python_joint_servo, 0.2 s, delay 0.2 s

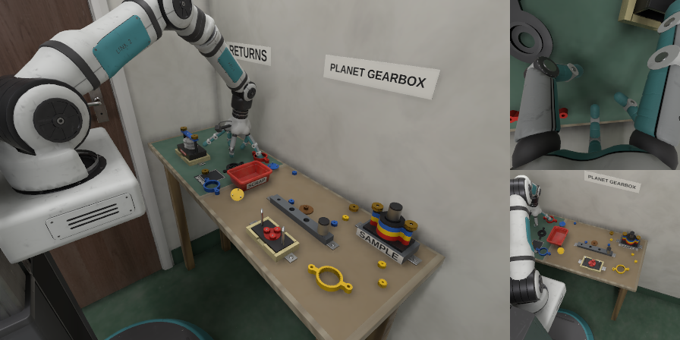R joints -26 58 76 18 47 -32, 606 332 25, -11 19 -98, 70 71 6, 68, tips 0 -42 144, 113 -36 129, 25 34 144, -25 34 144, -113 -36 129. Torso joints 706. Base. Camera 106 -549 511, 49 72 -50, 82 -57 -2
arm.servo_j([-0.458, 1.013, 1.333, 0.306, 0.826, -0.556])
arm.gripper.move(0.068)
arm.move_thumb(0.000, -0.042, 0.144)
arm.move_index(0.113, -0.036, 0.129)
arm.move_middle(0.025, 0.034, 0.144)
arm.move_ring(-0.025, 0.034, 0.144)
arm.move_little(-0.113, -0.036, 0.129)
torso.move(0.706)
base.move(0.000, 0.000, 0.000)

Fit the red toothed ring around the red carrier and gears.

arm.servo_j([-0.437, 0.970, 1.422, 0.316, 0.789, -0.593])
arm.move_index(0.113, -0.036, 0.130)
